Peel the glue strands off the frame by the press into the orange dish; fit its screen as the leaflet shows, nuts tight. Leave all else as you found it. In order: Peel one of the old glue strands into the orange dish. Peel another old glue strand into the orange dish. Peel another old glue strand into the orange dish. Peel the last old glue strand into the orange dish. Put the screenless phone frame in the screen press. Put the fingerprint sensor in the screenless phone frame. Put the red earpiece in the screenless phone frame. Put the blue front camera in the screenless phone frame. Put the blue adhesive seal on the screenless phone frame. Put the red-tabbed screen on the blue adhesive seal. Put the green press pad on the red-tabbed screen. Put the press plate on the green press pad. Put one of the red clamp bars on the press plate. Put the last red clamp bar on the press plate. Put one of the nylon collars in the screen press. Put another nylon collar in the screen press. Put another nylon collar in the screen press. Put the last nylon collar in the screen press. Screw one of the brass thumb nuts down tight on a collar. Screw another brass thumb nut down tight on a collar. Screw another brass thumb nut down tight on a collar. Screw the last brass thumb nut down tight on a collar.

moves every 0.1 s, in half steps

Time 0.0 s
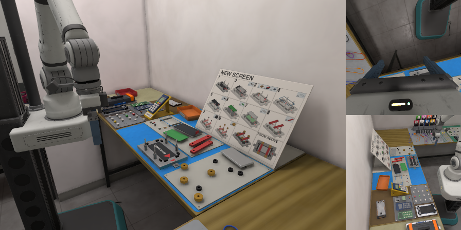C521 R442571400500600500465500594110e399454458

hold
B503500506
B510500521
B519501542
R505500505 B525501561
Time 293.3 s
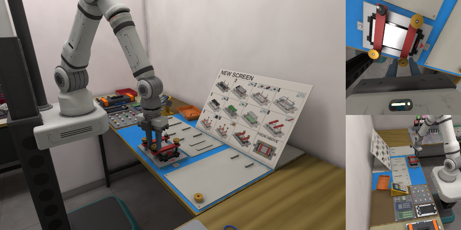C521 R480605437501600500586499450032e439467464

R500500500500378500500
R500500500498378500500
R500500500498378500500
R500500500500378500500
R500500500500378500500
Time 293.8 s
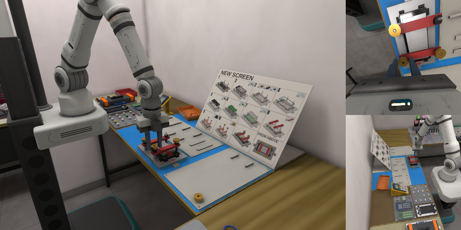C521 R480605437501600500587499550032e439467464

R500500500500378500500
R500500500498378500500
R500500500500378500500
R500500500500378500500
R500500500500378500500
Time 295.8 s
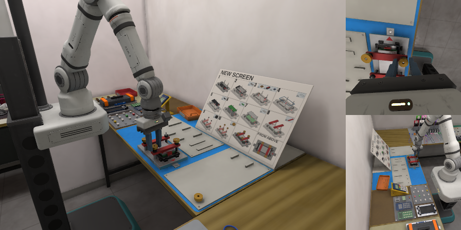C521 R480605437501600500427501432032e439467464

R500500500500548500486
R500500500500594500500
R500500500500620500500
R500498500500620500500
R500498500500622500500
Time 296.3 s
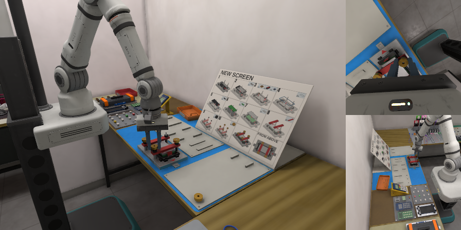C521 R480605437501600500400501506026e439467464

R500498500502622500500
R500498500502622500500
R500498500502622500500
R502498500500622502500
R502500500502622502500
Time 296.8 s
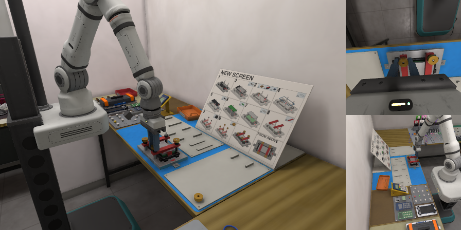C521 R480605437501600499455501589026e439467464

R502500500502622500500
R502500500502622498500
R502500500502622500500
R502500500502622500500
R502500500502622500500
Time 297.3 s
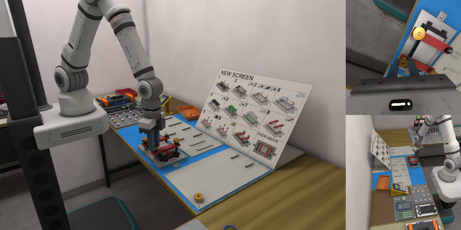C521 R480605437500600500555500584026e439467464

R502500500500624498500
R502500500500624498500
R502500500500622498500
R500500500500622500500
R500500498500622498500
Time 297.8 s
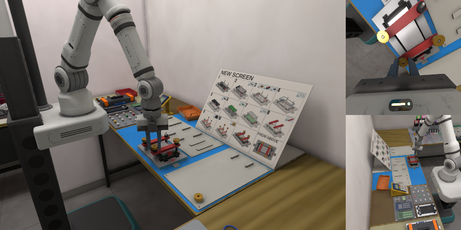C521 R480605437500600500600500494026e439467464

R500500498500622498500
R500500500500622500500
R500500500500622500500
R500500500500622500500
R500500500500622500500
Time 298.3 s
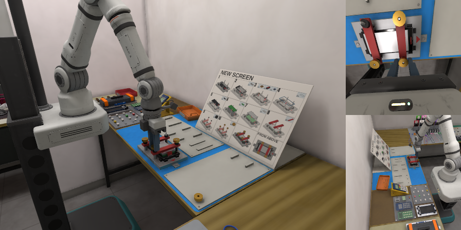C521 R480605437500600500544500410026e439467464

R500500500500622500500
R500500500500622500500
R500500500500614500510
R500500500500576498505
hold
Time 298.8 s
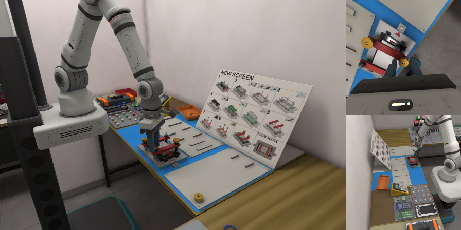C521 R480605437501600500461500408032e439467464

R500500500500506500500
hold
hold
hold
R500498500500452500500
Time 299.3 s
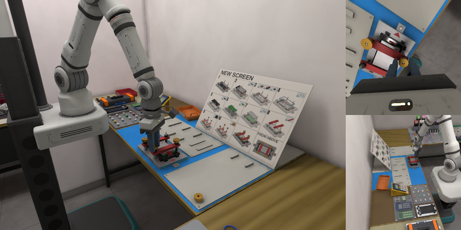C521 R480605437501600500462500407031e439467464

R500498500500406500500
R500498500500380500500
R500500500500380500500
R500500500500378500500
R500500500500378500500
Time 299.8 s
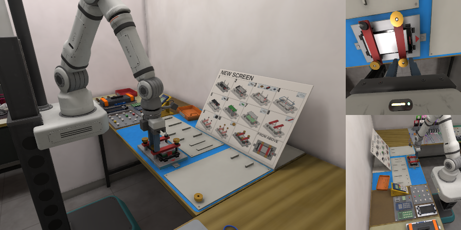C521 R480605437501600500558500419031e439467464

R500500500500378500500
R500500500500378500500
R500500500500378500500
R500498500500378498500
R500498500500378498500
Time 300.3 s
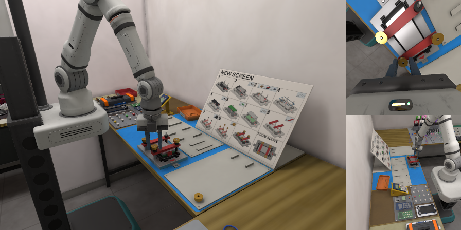C521 R480605437501600500600499510031e439467464

R498498500500378500500
R498500500498378500500
R500500500498378500500
R500500500500378500500
R500500500500378500500
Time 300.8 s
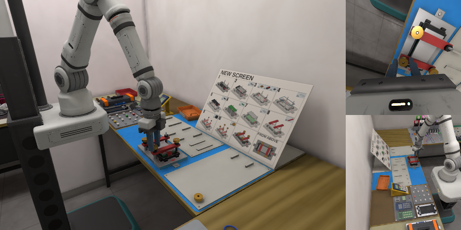C521 R480605437501600500541499591031e439467464

R500500500500378500500
R500500500498378500500
R500498500498378500500
R500500500500378500500
R500498500500378500500
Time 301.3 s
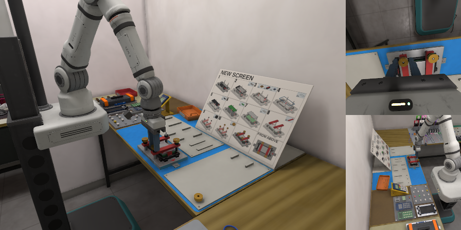C521 R480605437501600500442500581031e439467464

R500500500500378500500
R500498500498378500500
R500500500498378500500
R500500500500378500500
R500500500500378500500
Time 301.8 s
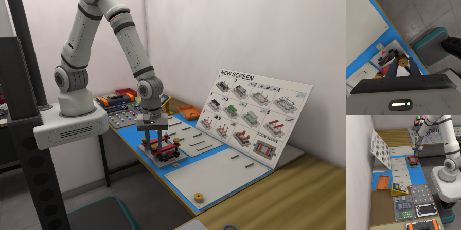C521 R480605437500600500400500490031e439467464

R500500500500378500500
R500498500500386498500
R500500500500424500500
hold
R500500500500494500500
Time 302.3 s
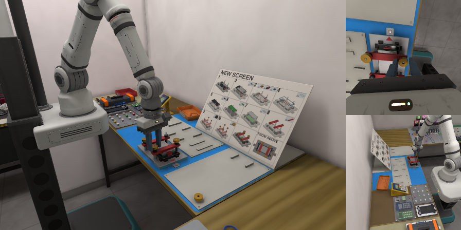C521 R480605437500600500427500432031e439467464

hold
hold
hold
R500500500500546500487
R500500500500594500500
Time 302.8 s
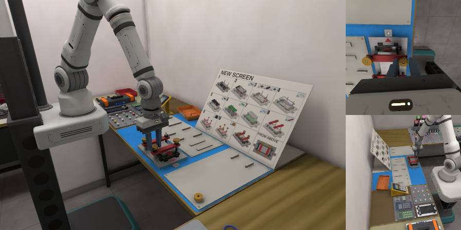C521 R480605437501600500415501447027e439467464

R500500500500620500500
R500500500500622500500
R500500500500622500500
R500500500500622500500
R500500500502622500490
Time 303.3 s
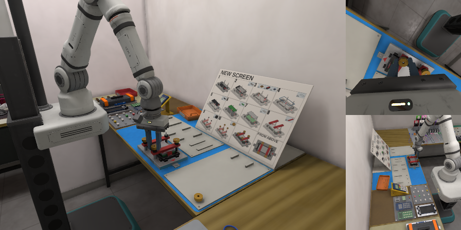C521 R480605437501600500411501546026e439467464

R500500500502622500500
R500500500502622500500
R502500500502622500500
R502500500502622500500
R502500500502622500500
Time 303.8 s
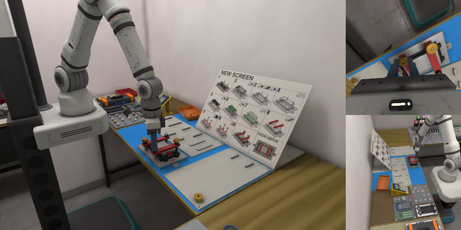C521 R480605437501600499496501600026e439467464

R502500500502622500500
R502500500502622500500
R502500500502622500500
R502500500502622498500
R502500500502622498500
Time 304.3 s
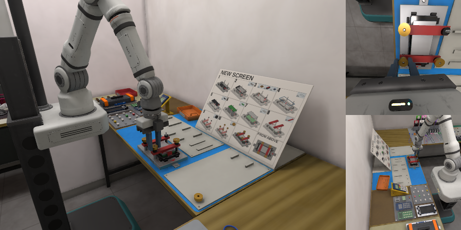C521 R480605437500600500584500554026e439467464

R500500500502622498500
R500500500500624498500
R500500500500624498500
R500500500500622500500
R500500500500622500500
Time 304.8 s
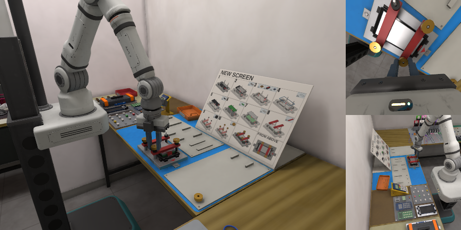C521 R480605437500600500589500454026e439467464

R500500500500622500500
R500500500500622500500
R500500500500622500500
R500500500500622500500
R500500500500622500500
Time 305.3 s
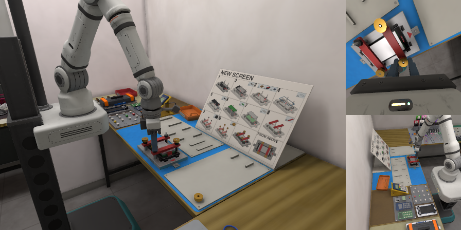C521 R480605437501600500504500400026e439467464

R500500500500614500510
R500500500500576500505
hold
hold
hold
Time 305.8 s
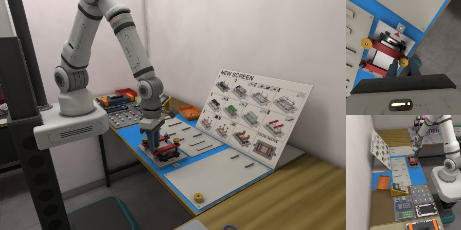C521 R480605437501600500461500408031e439467464

hold
hold
R500500500
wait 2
R500500500500454500500
R500500500500408500500
R500500500500380500500
R500500500500378500500
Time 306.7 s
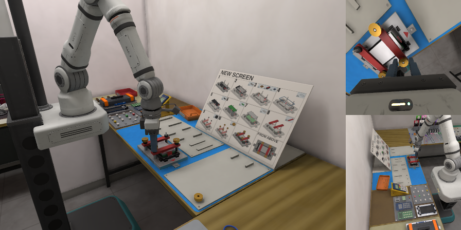C521 R480605437500600500510500401031e439467464

R500500500500378500500
R500500500500378498500
R500500500500378498500
R500498500500378500500
R500498500500378500500
